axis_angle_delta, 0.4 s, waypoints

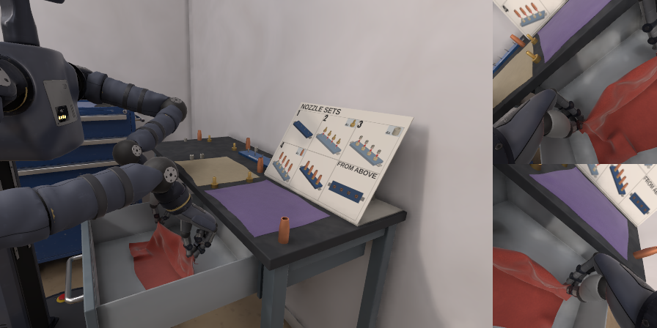R 468 -240 745, -15 -6 -99, 91 37 -16, 0, tips 16 37 126, 24 52 126, 8 50 127, -10 43 56, -22 42 51. L 364 -47 732, -14 -6 -99, -92 -37 15, 0, tips 14 -39 125, 24 -49 125, 7 -51 125, -10 -43 56, -22 -42 51. Base. Camera 496 -831 1147, 15 94 -30, 99 -14 3

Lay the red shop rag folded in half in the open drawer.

right position: 2.6 1.0 -3.6; rotation: 0.36 -0.93 0.00 4.4; thumb: 0.1 2.1 -0.7; index: -0.3 -0.8 -0.4; middle: -0.3 -1.1 -0.5; ring: 0.0 0.0 0.0; little: 0.0 0.0 0.0
left position: 2.2 0.9 -3.0; rotation: 0.38 -0.92 0.01 4.1; thumb: 0.3 -2.4 -1.0; index: -0.3 1.0 -0.4; middle: -0.1 1.0 -0.5; ring: 0.0 0.0 0.0; little: 0.0 0.0 0.0
base: 0.0 0.0 0.0
